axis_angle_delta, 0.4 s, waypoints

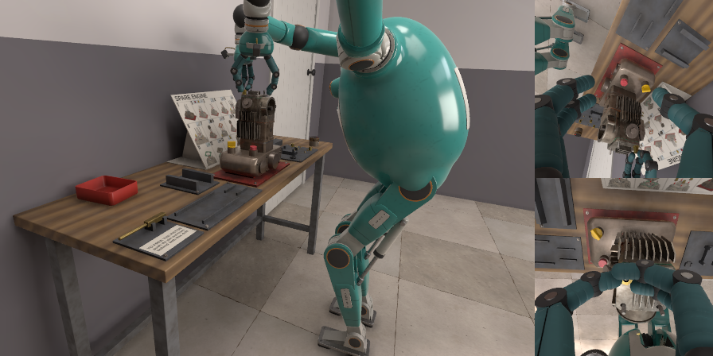R 471 134 977, 0 1 -100, 9 -100 -1, 0, tips 0 -10 131, 12 -3 126, -12 14 133. L 326 326 1003, 11 -24 -97, 91 42 0, 63, tips 0 41 145, 12 -39 147, -12 -39 147. Base. Camera -89 1158 1063, 38 -86 -33, -91 -42 4

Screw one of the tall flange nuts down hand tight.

right position: 0.1 -0.2 -0.2; rotation: -0.17 0.09 -0.98 2.9; thumb: 0.0 1.7 -1.1; index: 0.0 -0.5 -0.4; middle: 0.0 -2.5 -2.0
left position: 0.0 0.0 0.0; gripper: 6.3; thumb: 0.0 0.0 0.0; index: 0.0 -0.1 0.0; middle: 0.0 0.0 0.0
base: 0.0 0.0 0.0
